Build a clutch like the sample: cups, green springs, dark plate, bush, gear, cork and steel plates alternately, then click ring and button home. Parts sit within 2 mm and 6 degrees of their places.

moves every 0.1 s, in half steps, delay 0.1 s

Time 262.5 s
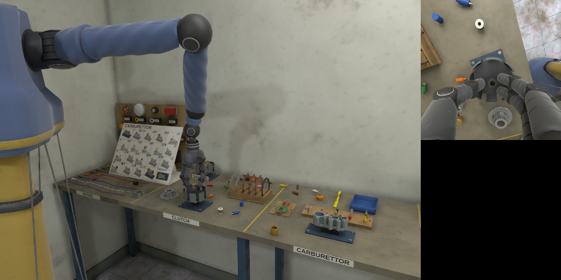C513 R474627593500600501418500443025t500476677i515523678m485524678e485465516

R498476500
hold
R498498500
Re502508504
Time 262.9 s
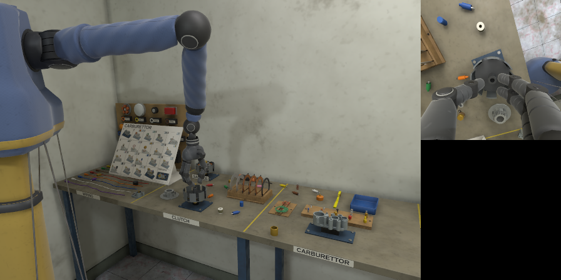C513 R474623593500600501418500443026t500475677i515523678m485524678e484463513

hold
hold
R498468500
R498440500e488488476
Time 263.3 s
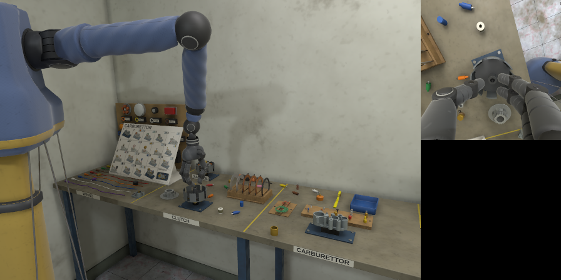C513 R474622594500600500418500443026t500475677i515523678m485524678e484463513

R496436500e487486470
R496446498e490488482
R498468500e496490492
R498490502e500500500
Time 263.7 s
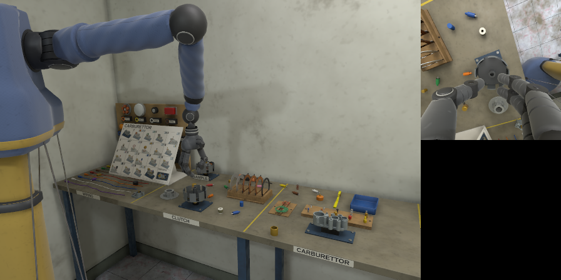C513 R474610593500600501418501443026t500475677i515523678m485524678e481459506

hold
hold
R498496500
B498498500
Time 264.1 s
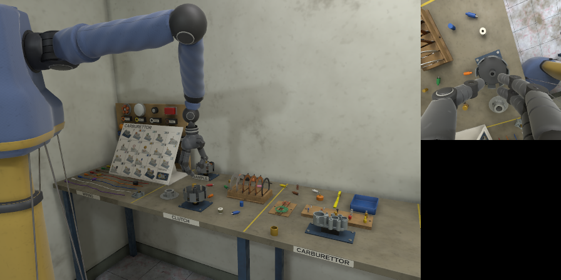C513 R474610594500600501418500443026t500475677i515523678m485524678e480459506

B494494500
B490490500
B486486500
B482482500
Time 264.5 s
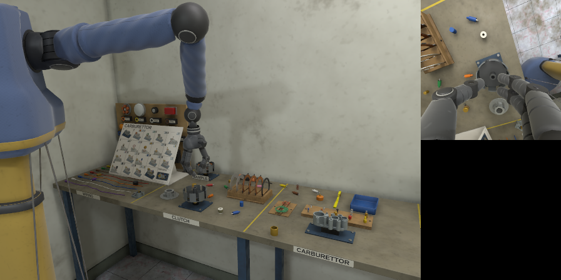C513 R477610591500600500418500443026t500475677i515523678m485524678e483459504

B478478500
B475475500
B472471500
B469468500
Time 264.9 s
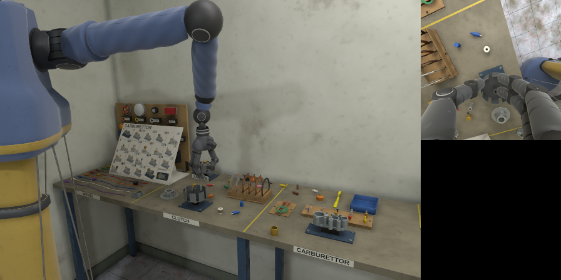C513 R489610582500600500418500443026t500475677i515523678m485524678e493459496

B466466500
B464465500
B462462500
B461460500
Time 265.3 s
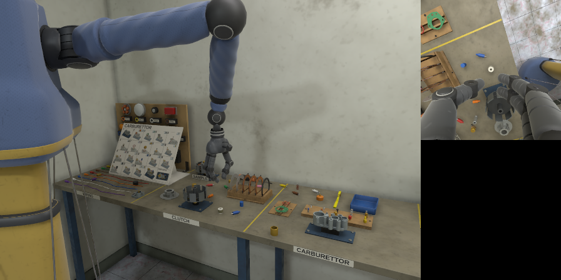C513 R505610568500600500418500443026t500475677i515523678m485524678e509459482

B460460499
B459459499
B459459500
B460460500
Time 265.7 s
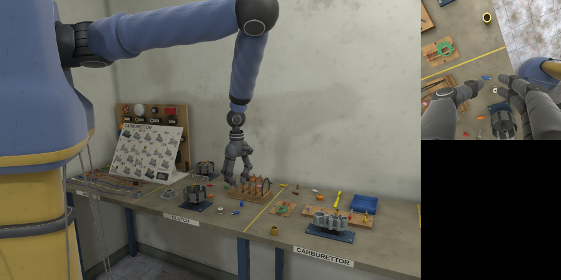C513 R524610551500600501418500443026t500475677i515523678m485524678e528459466

B460460500
B462461500
B464463500
B465465499
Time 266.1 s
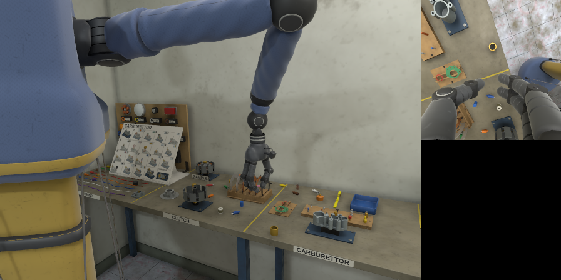C513 R543610536500600501418500443026t500475677i515523678m485524678e546459450

B467468500
B470471500
B474473500
B477476500
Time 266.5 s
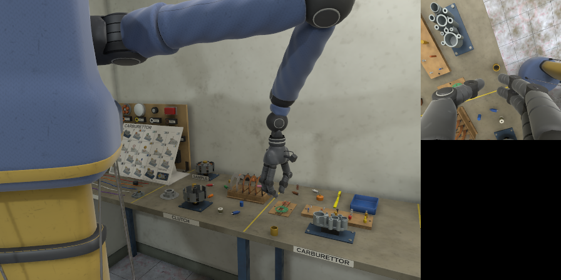C513 R558610523500600501418500443026t500475677i515523678m485524678e562459437

B480480500
B484485500
B489489500
B493492500
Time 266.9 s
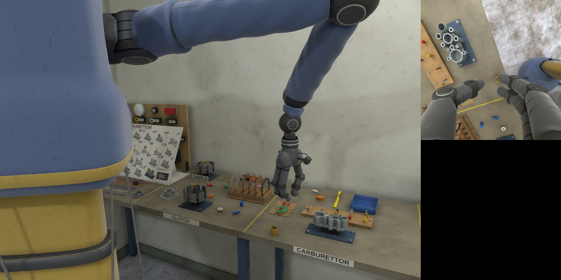C513 R566610515500600501418500443026t500475677i515523678m485524678e571459429

hold
hold
hold
hold
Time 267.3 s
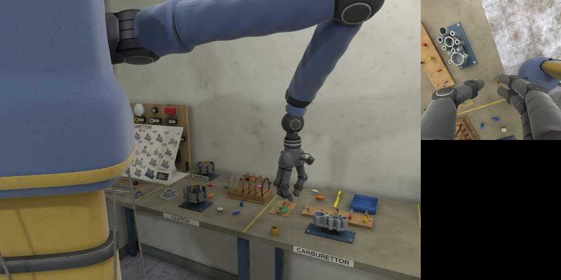C513 R568610514500600501418500443026t500475677i515523678m485524678e574459427

hold
R492510502500526500500t500498500i500502500m500502501
R486522504500552500500t500495500i500505500m500505501e508524514
R482524506500560500500m500504500e506530508
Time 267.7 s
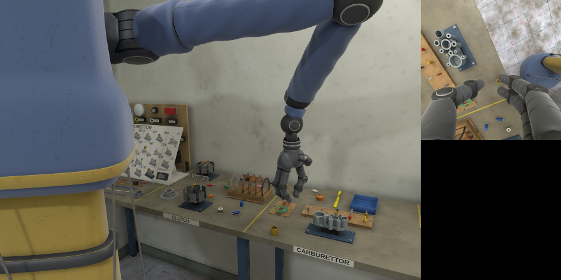C513 R566612515500600500411500454028t500474677i515524678m485525678e574459428

R482524506500562500500
R482524506500562500500
R480524506500560500500e506524510
R482524506502560500500e506528510
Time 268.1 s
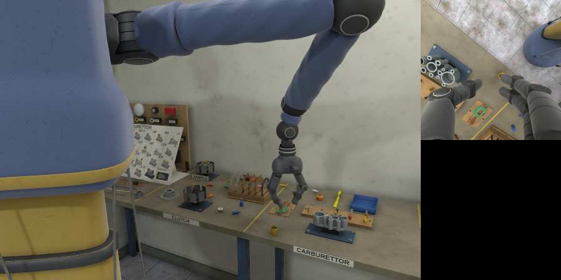C513 R563618516500600500400500500035t500470677i515528678m485528678e575464430

R482524506502560500500e506524512
R480526504500560500500e508528514
R482522506500562500500e508524514
R482524506500562500500e506528512
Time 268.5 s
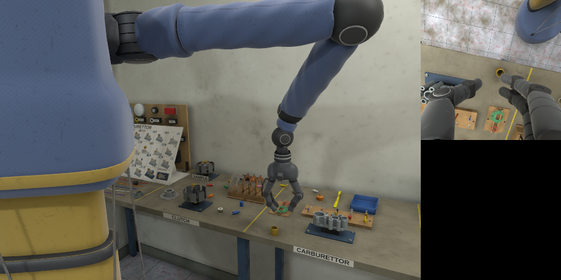C513 R559624517500600500410500544035t500470677i515528678m485528678e576470432

R482524506500560500500
R480524506502560500500
R480524504502560502500e502524510
R480524506500560502500e504528512
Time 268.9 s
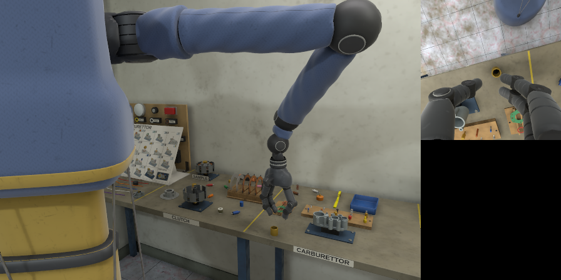C513 R556630518500600500440500580035t500470677i515528678m485528678e577475435

R482524506500560500500e504528514
R482524506500560500500e504526514
R482522504500556500500e504522512
R488512502500536500500e502514506
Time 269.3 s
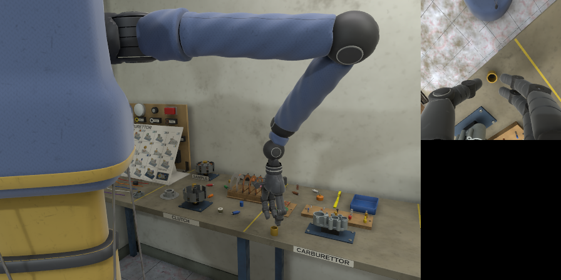C513 R552636519500600500481500598035t500470677i515528678m485528678e578480438

R494502502
hold
hold
hold
hold
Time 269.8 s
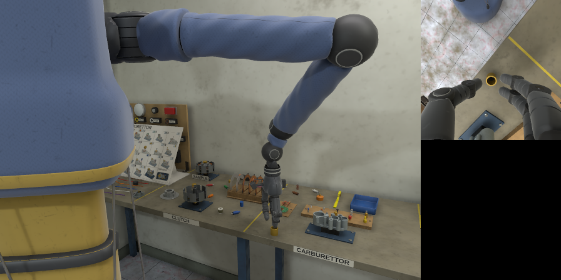C513 R551637519500600500492500600035t500470677i515528678m485528678e578482439

R500496500
R500496498
hold
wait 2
R502512500
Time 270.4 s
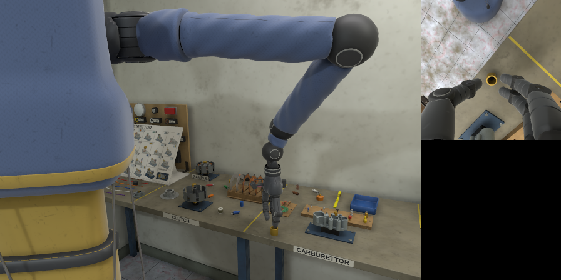C513 R551637519500600500492500600035t500470677i515528678m485528678e578482439

R506526500502500500500e509492528
R504528502e513486538
R502522500e511488536
R500518500e511490536
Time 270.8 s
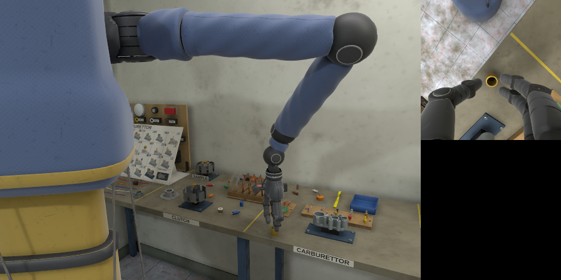C513 R552641519500600500492500600035t500470677i515528678m485528678e580480444

R498514498e509490534
R496514500e509492534
R496512498e509488536
R498508500e506496526
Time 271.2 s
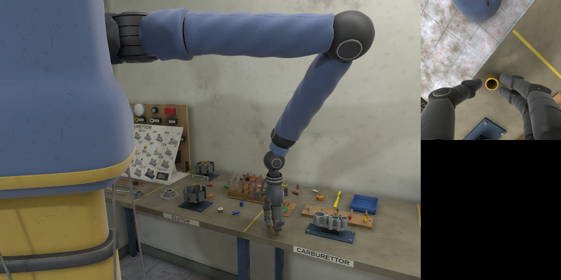C513 R552645519500600500492500600035t500470677i515528678m485528678e582478451

hold
hold
hold
hold
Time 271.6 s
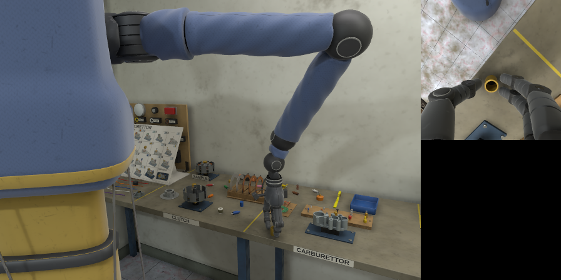C513 R552647519500600500492500600035t500470677i515528678m485528678e582477454

hold
Rt500506500i500494500m500495500
hold
Rt500506500m500495500
Rt500506500i500494500m500495500
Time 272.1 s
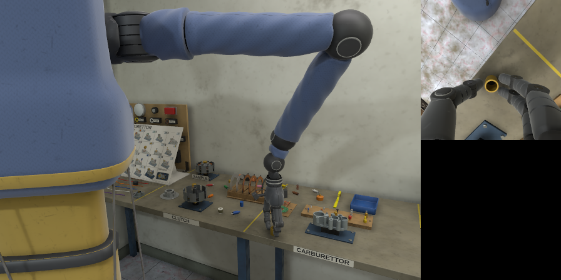C513 R552647519500600500492500600028t500475677i515524678m485525678e582477454

Rt500506500i500494500m500495500
Rt500503500i500494500m500495500
Rt500504498i500497499m500498499
Rt500509496i500495497m500495498
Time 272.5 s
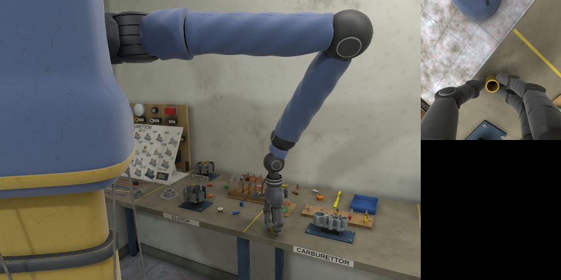C513 R552647519500600500492500600020t500478678i515520679m485521679e582477454

Rt500513495i500492496m500492497
Rt500513495i500491496m500491497
Ri500490497
hold
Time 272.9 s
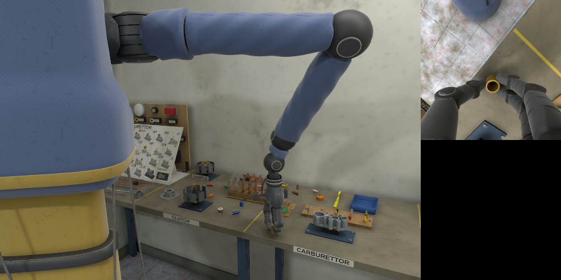C513 R552647519500600500492500600018t500480677i515520678m485521678e582477454

hold
R498466500
R496434502e487488452
R484418512e487488456
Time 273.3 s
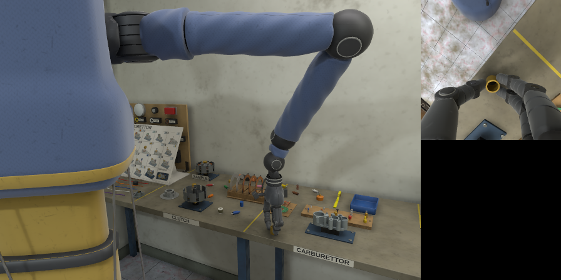C513 R553644519500600500492500600018t500480676i515520678m485521678e582476451

R468420527e496488484
R449444551e509498534
R435474571e521510582
R427488583e524514610
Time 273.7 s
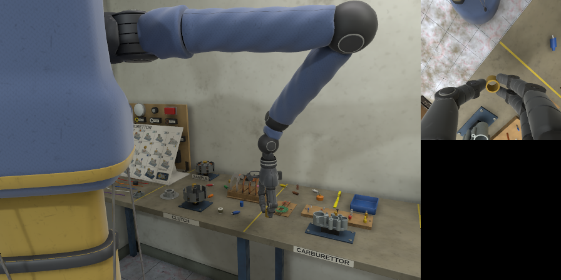C513 R546629525500600501492499600018t500480676i515520678m485521678e581474447

R427492581e520512618
R425488579e512512622
R425486577
R425488575
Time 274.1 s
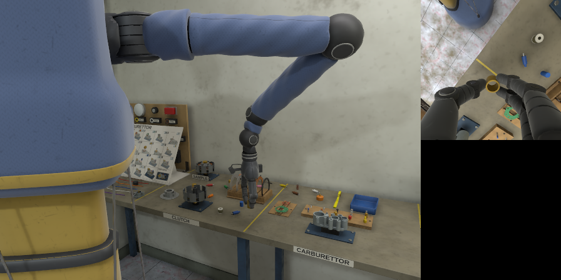C513 R531627542500600500492500600018t500480676i515520678m485521678e585477473

R425488573
R427488573
R429488575
R427488575
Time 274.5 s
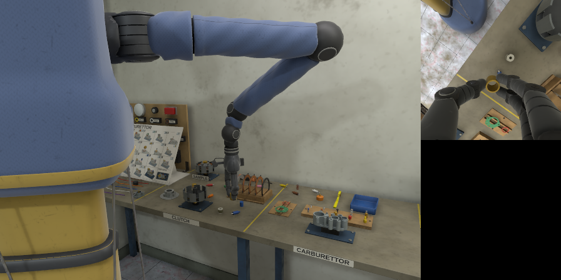C513 R515625558500600500492500600018t500480676i515520678m485521678e584477503

R427488573e474514606
R425488573e470522597
R425488573e464516601
R427486573
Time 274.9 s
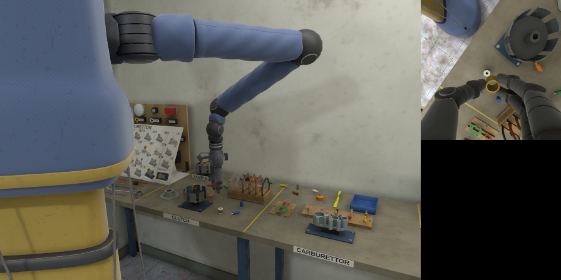C513 R499624575500600500492500600018t500480676i515520678m485521678e577480528

R431488571
R443490555
R457490539t500511496m500490496
R478492520
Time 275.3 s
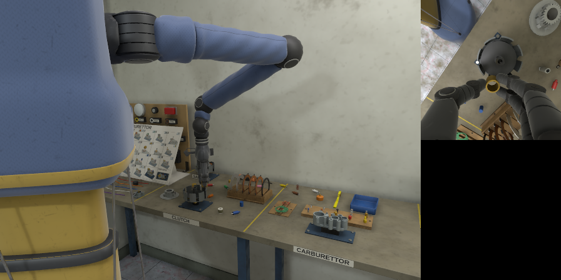C513 R485622590500600499491501600018t500480676i515520678m485521678e568481549

R492496504502500500500
hold
hold
hold
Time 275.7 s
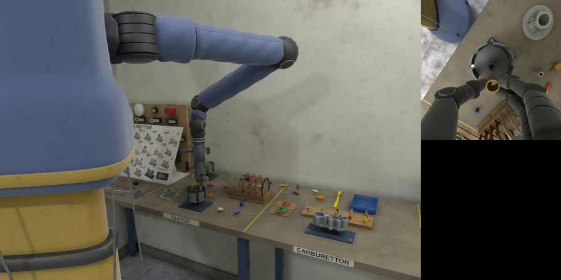C513 R482621593500600500492500600018t500480677i515520678m485521678e566482553

hold
R478498496e492500514
R460500493e481504530
R458502493e483504530
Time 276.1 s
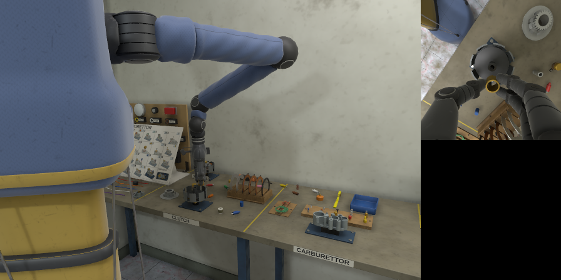C513 R481622593500600500491500600018t500480677i515520678m485521678e565482554

R466506493
R480508496
R492508496
R498506496
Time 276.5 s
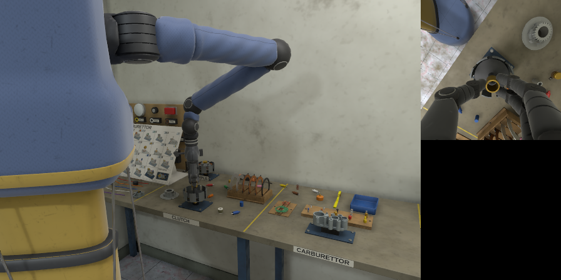C513 R474623592501600500491500600018t500480677i515520678m485521678e561483560

R500504498
R498504500
R498506498
hold
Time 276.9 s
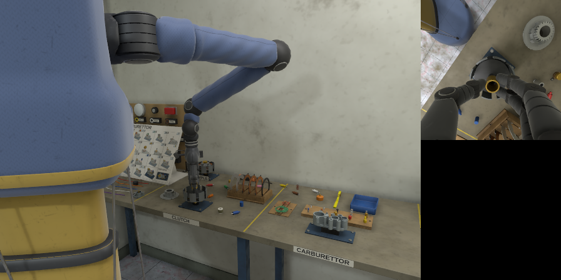C513 R474625591500600500492500600018t500480677i515520678m485520677e561484561

hold
hold
Rm500492498
hold
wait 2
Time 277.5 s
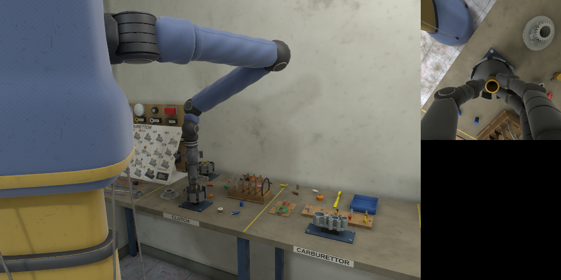C513 R474625591500600500492500600018t500479677i515519678m485520677e561484560

hold
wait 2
R500498498
R500494498
R500492498
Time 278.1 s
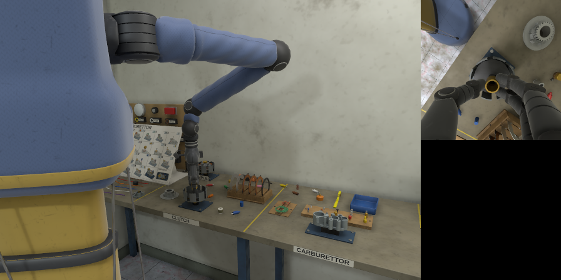C513 R474625591500600500492500600018t500479677i515519678m485520677e561484560

R498490498
R498494498
R498498500
R498502500
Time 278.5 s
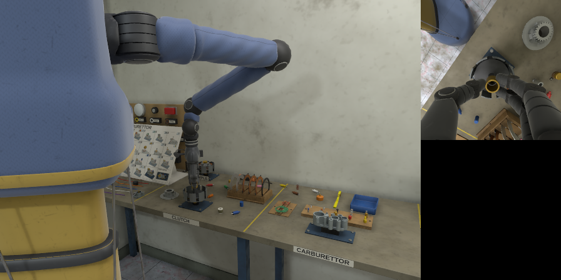C513 R474624592500600500492500600018t500479677i515519678m485520678e561484560

R498504498
R498504498
R498504496
hold
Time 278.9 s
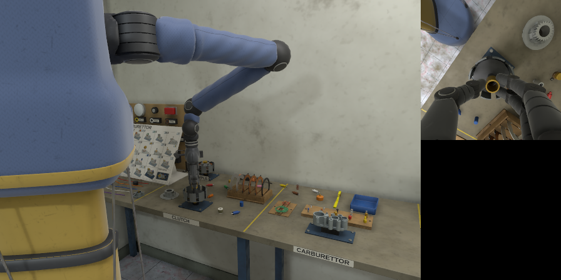C513 R474625592500600500492500600018t500480676i515520678m485521678e561484560

hold
hold
R500498498
R500494496
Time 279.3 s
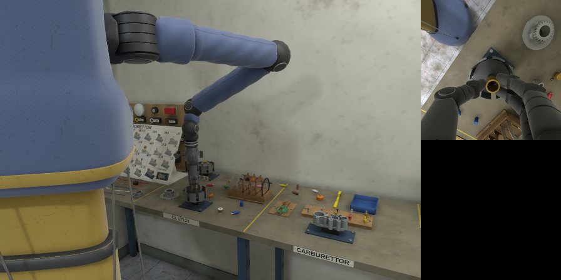C513 R474625592500600500492500600018t500480676i515520678m485521678e561484560

R500492496
R498490496
R498494496
hold
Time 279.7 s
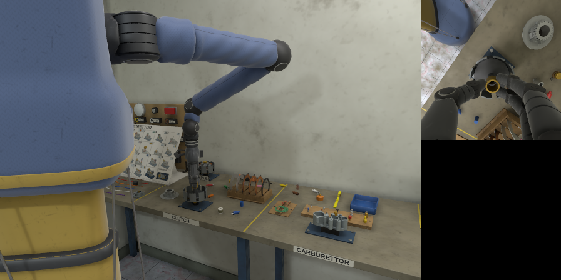C513 R474624592500600500492500600018t500480676i515520678m485521678e562484560

R498502498
R498504498
R498506498
R498504498
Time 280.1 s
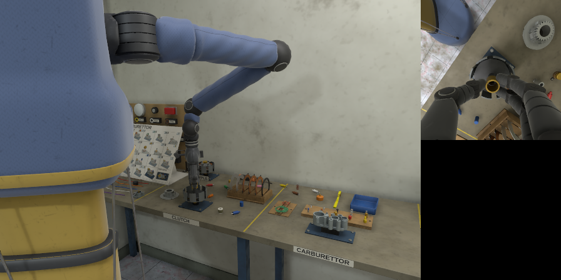C513 R474625592500600500492500600018t500480676i515520678m485521678e561484560

hold
R498498498
hold
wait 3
R498496496
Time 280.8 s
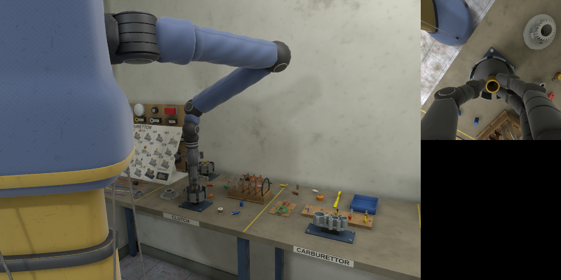C513 R474626592500600500492500600018t500480676i515520678m485521678e561485560

hold
hold
hold
R498504496
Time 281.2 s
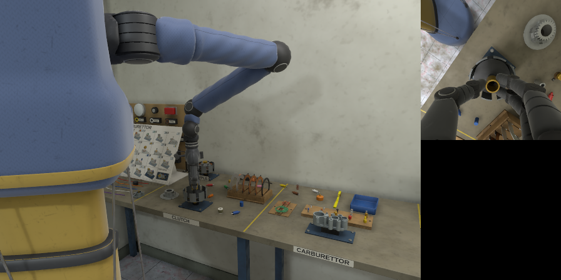C513 R474626591500600500492500600018t500480676i515520678m485521678e561485560

R498510498
R496514498
R496514498
R496512498
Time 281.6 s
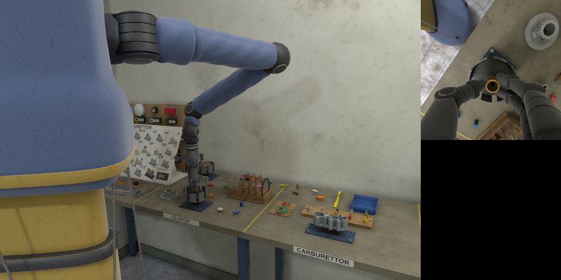C513 R474629591500600500492500600018t500480676i515520678m485521678e561486561

R496512498e496504504
R496510498e498500504
R498506498
hold
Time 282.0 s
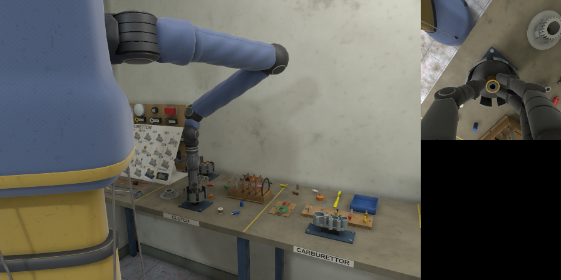C513 R474632592500600500492500600018t500480676i515520678m485521678e560487562

hold
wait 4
Rt500507498i500493498m500494498
Rt500502500i500498500m500499500
Rt500499500i500501500m500501500
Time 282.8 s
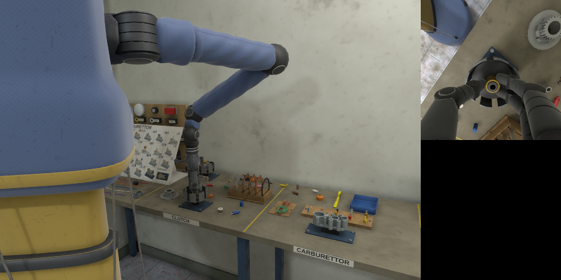C513 R474632591500600500492500600018t500480677i515520678m485521678e560487562

Rt500498500i500502500m500502500
Rt500497499i500503499m500503499
Rt500495500i500505500m500505500
Ri500504500
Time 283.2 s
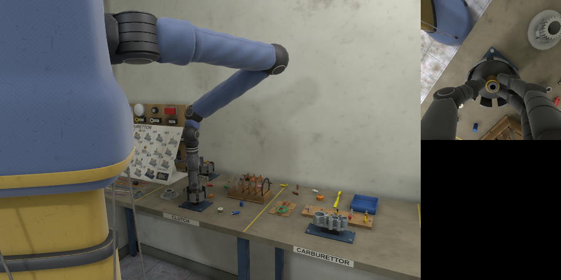C513 R474632591500600500492500600023t500477677i515522678m485523678e560487562

Rt500497500m500501500
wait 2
R498496498
R498490498
R498484498
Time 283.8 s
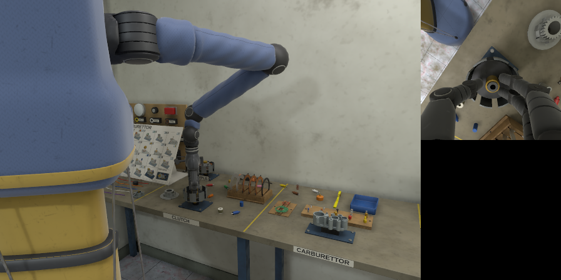C513 R474632591500600500492500600031t500473677i515526678m485526678e560487562

R498480498
R498474498
R498468500
R496466500
